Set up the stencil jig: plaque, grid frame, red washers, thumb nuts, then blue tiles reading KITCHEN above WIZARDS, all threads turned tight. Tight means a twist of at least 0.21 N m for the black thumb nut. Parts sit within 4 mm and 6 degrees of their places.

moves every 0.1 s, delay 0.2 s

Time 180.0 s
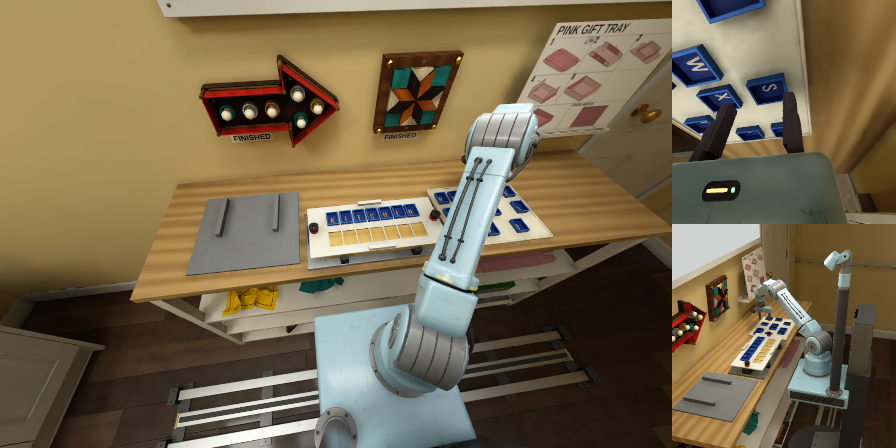C553 R634644406499600500487500599058e583567349

hold
hold
R499506500
R499512500500499500500
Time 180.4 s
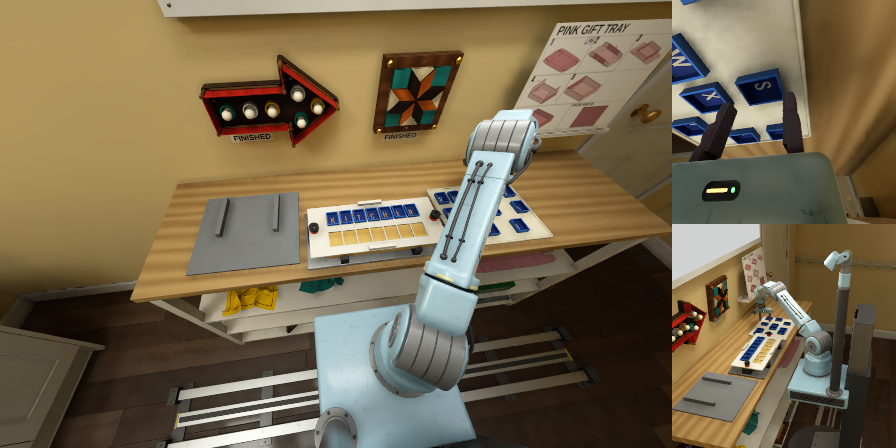C553 R636646406499600500487500599058e583568349

R499515500
R500512500500500499489
R500507500
R500503500500500500500
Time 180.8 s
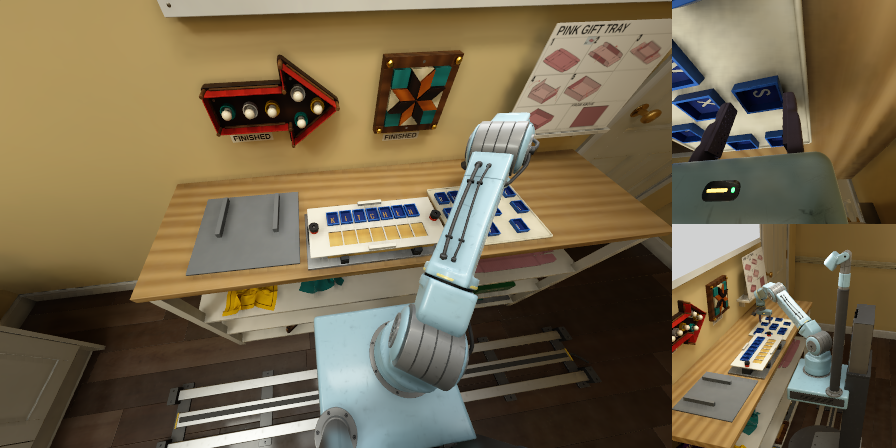C553 R635651406500600500486500599057e583570350

hold
R500499500
R499489500500500500496
R496478498
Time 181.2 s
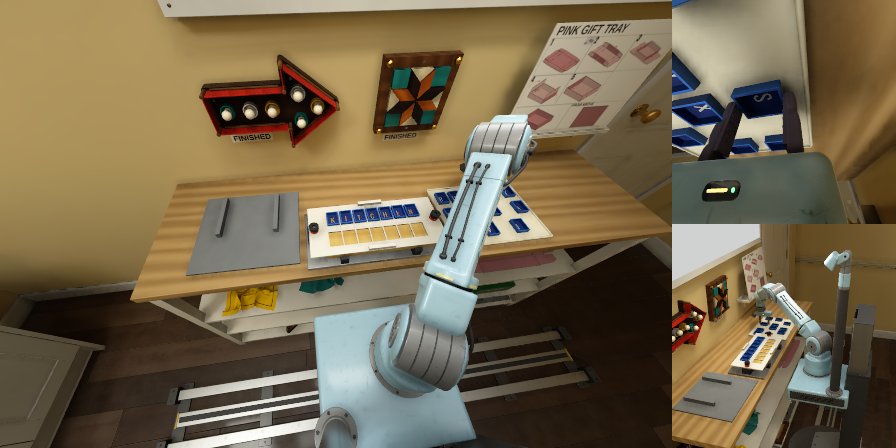C553 R635651406500600500486500599050e583570351

R482474488
R467476478
R456481471
R452486468
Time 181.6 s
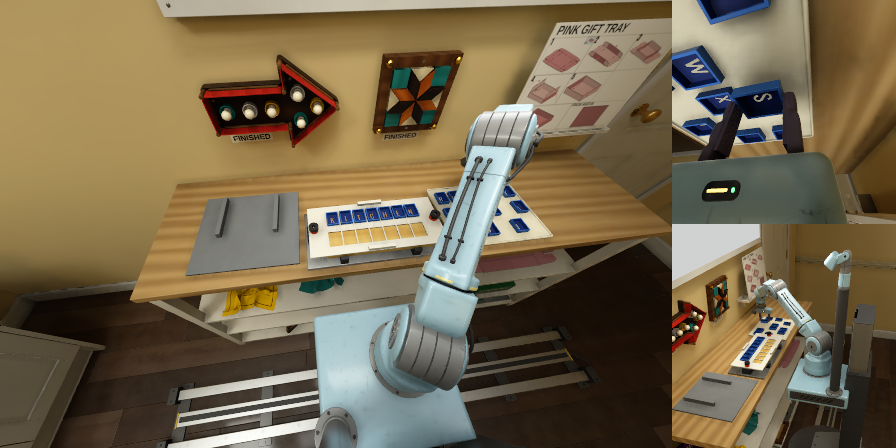C553 R628642401500600501486499599049e576558346

R450488467
R451489467
R451490467
R451491467
